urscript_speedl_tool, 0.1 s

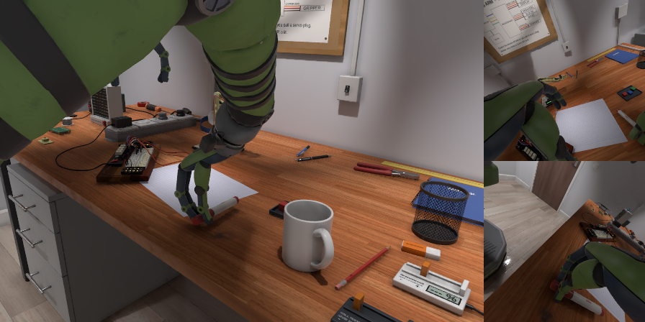R -70 329 610, 4 100 -2, -81 5 59, 17, tips 15 27 147, 23 58 143, 6 59 144. L -219 89 776, 13 98 -11, -66 0 -75, 104, tips 15 19 143, 23 -100 144, 6 -100 144. Camera 1110, 1 33 94, 100 -2 0

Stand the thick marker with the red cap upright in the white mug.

speedl(in_tool([0.001, -0.004, -0.050, 0.00, 0.00, 0.00]), a=5) # right
rq_move(250) # right
set_thumb([0.000, 0.000, 0.000]) # right
set_index([0.000, 0.000, 0.000]) # right
set_middle([0.000, 0.000, 0.000]) # right
speedl(in_tool([0.000, 0.000, 0.000, 0.00, 0.00, 0.00]), a=5) # left
rq_move(30) # left
set_thumb([0.000, 0.000, 0.000]) # left
set_index([0.000, 0.000, 0.000]) # left
set_middle([0.000, 0.000, 0.000]) # left
